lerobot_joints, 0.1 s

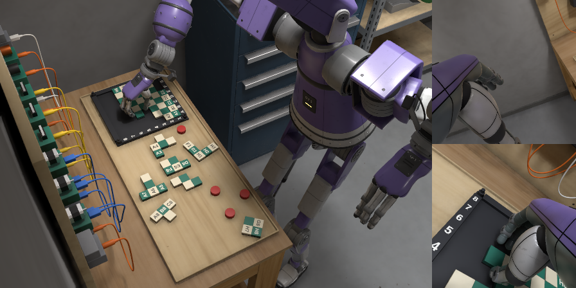R joints 44 96 -69 114 26 -27 76, 358 -448 42, 0 0 -100, 98 -18 0, 34, tips 15 22 125, 23 71 125, 6 71 125, -10 40 66. L joints 83 108 -26 124 106 -85 24, 301 385 433, 0 0 -100, -100 0 0, 96, tips 15 12 123, 21 -106 124, 4 -106 125, -13 -107 122. Torso joints 497. Base. Camera 914 570 1260, -42 -47 -77, -76 65 2
{"right_j1.pos": 43.9, "right_j2.pos": 95.9, "right_j3.pos": -69.3, "right_j4.pos": 113.9, "right_j5.pos": 25.6, "right_j6.pos": -26.8, "right_j7.pos": 76.1, "right_grip.pos": 35, "right_thumb_x.pos": 14.6, "right_thumb_y.pos": 22.5, "right_thumb_z.pos": 124.6, "right_index_x.pos": 23.4, "right_index_y.pos": 71.4, "right_index_z.pos": 125.0, "right_middle_x.pos": 6.2, "right_middle_y.pos": 71.2, "right_middle_z.pos": 125.4, "right_ring_x.pos": -9.9, "right_ring_y.pos": 40.4, "right_ring_z.pos": 66.0, "left_j1.pos": 83.5, "left_j2.pos": 108.3, "left_j3.pos": -26.4, "left_j4.pos": 123.7, "left_j5.pos": 105.9, "left_j6.pos": -85.1, "left_j7.pos": 24.4, "left_grip.pos": 100, "left_thumb_x.pos": 15.0, "left_thumb_y.pos": 12.0, "left_thumb_z.pos": 123.1, "left_index_x.pos": 21.1, "left_index_y.pos": -105.7, "left_index_z.pos": 124.2, "left_middle_x.pos": 4.0, "left_middle_y.pos": -106.2, "left_middle_z.pos": 125.3, "left_ring_x.pos": -12.5, "left_ring_y.pos": -106.9, "left_ring_z.pos": 121.5, "t1.pos": 497.4, "forward.pos": 0.0, "left.pos": 0.0, "turn_left.pos": 0.0}

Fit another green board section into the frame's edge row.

{"right_j1.pos": 43.9, "right_j2.pos": 96.1, "right_j3.pos": -69.2, "right_j4.pos": 114.1, "right_j5.pos": 26.0, "right_j6.pos": -26.9, "right_j7.pos": 75.8, "right_grip.pos": 37, "right_thumb_x.pos": 14.6, "right_thumb_y.pos": 19.7, "right_thumb_z.pos": 124.6, "right_index_x.pos": 23.4, "right_index_y.pos": 73.9, "right_index_z.pos": 125.5, "right_middle_x.pos": 6.2, "right_middle_y.pos": 74.2, "right_middle_z.pos": 125.4, "right_ring_x.pos": -9.9, "right_ring_y.pos": 40.4, "right_ring_z.pos": 65.8, "left_j1.pos": 83.5, "left_j2.pos": 108.3, "left_j3.pos": -26.4, "left_j4.pos": 123.7, "left_j5.pos": 105.9, "left_j6.pos": -85.1, "left_j7.pos": 24.4, "left_grip.pos": 100, "left_thumb_x.pos": 15.0, "left_thumb_y.pos": 12.0, "left_thumb_z.pos": 123.1, "left_index_x.pos": 21.1, "left_index_y.pos": -105.7, "left_index_z.pos": 124.2, "left_middle_x.pos": 4.0, "left_middle_y.pos": -106.2, "left_middle_z.pos": 125.3, "left_ring_x.pos": -12.6, "left_ring_y.pos": -106.9, "left_ring_z.pos": 121.5, "t1.pos": 497.4, "forward.pos": 0.0, "left.pos": 0.0, "turn_left.pos": 0.0}
